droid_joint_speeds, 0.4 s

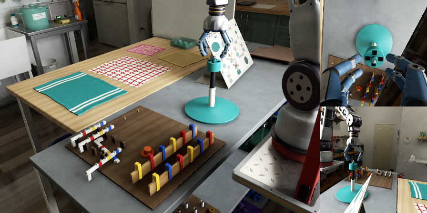R joints 25 16 112 1 51 134, 656 -200 1132, 0 1 -100, -94 -35 0, 53, tips 18 -35 146, 18 35 146, -18 35 146, -18 -35 146. Torso joints 511. Base. Camera 77 735 1499, 60 -63 -49, -74 -67 -4

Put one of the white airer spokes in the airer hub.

[-0.38, -0.16, 0.06, 0.00, 0.09, -0.34, 0.78, 0.000, 0.018, -0.001, 0.000, -0.019, -0.003, 0.000, -0.022, -0.002, 0.000, 0.021, -0.002, 0.000, 0.000, 0.000, 0.000]
